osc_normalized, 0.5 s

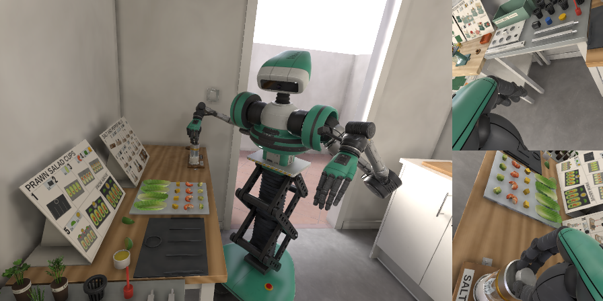R 131 -491 948, 0 0 -100, 86 52 0, 14, tips 18 33 123, 24 60 124, 5 64 124, -10 43 56, -22 42 51. L 371 385 1064, 0 0 -100, -100 0 0, 96, tips 15 12 123, 21 -106 124, 4 -106 125, -13 -107 122, -28 -104 102. Base. Camera 1052 570 1397, -71 -62 -33, -68 73 10

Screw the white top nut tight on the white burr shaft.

[-0.002, 0.004, 0.002, 0.000, 0.000, 0.000, 0.64, -0.047, -0.191, 0.085, 0.022, 0.100, 0.034, -0.001, 0.098, 0.041, 0.000, 0.000, 0.000, 0.000, 0.000, 0.000, 0.000, 0.000, 0.000, 0.000, 0.000, 0.000, -1.00, 0.000, 0.000, 0.000, 0.000, 0.000, 0.000, 0.000, 0.000, 0.000, 0.000, 0.000, 0.000, 0.000, 0.000, 0.000, 0.000, 0.000, 0.000]
